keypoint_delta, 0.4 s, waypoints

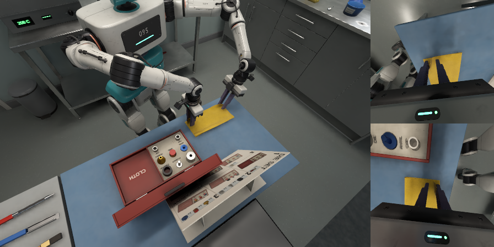R 44 765 519, 0 100 0, -49 0 87, 24. L 230 762 635, -30 94 -17, 49 0 -87, 24. Base. Camera 783, 2 83 55, 100 -2 0

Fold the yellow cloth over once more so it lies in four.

R486495524 L502495519 B500500500
